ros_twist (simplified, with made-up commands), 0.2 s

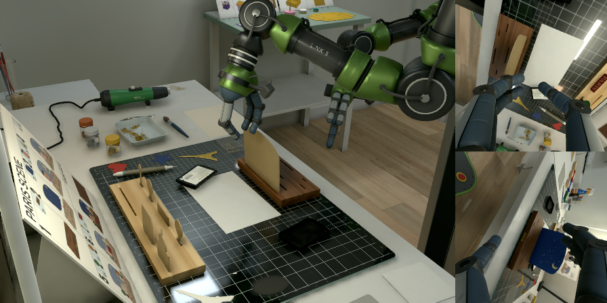R 245 -46 101, 28 79 -55, 6 55 83, 100, tips 0 -59 146, 12 58 147, -12 58 147. L 469 109 174, -9 -12 -99, 68 72 -15, 22, tips 0 20 145, 12 -19 147, -12 -19 146. Base. Camera 466 1067 634, 3 -88 -47, -100 -4 0

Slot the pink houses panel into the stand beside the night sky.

right_twist: {linear: {x: 0.000, y: 0.000, z: 0.000}, angular: {x: 0.00, y: 0.00, z: 0.00}}
right_gripper: {position: 0.100}
right_thumb: {thumb_x: 0.000, thumb_y: 0.000, thumb_z: 0.000}
right_index: {index_x: 0.000, index_y: 0.000, index_z: 0.000}
right_middle: {middle_x: 0.000, middle_y: 0.000, middle_z: 0.000}
left_twist: {linear: {x: 0.083, y: 0.087, z: -0.020}, angular: {x: -0.10, y: -0.04, z: 1.43}}
left_gripper: {position: 0.022}
left_thumb: {thumb_x: 0.000, thumb_y: 0.000, thumb_z: 0.000}
left_index: {index_x: 0.000, index_y: 0.000, index_z: 0.000}
left_middle: {middle_x: 0.000, middle_y: 0.000, middle_z: 0.000}
cmd_vel: {linear: {x: 0.000, y: 0.000}, angular: {z: 0.00}}
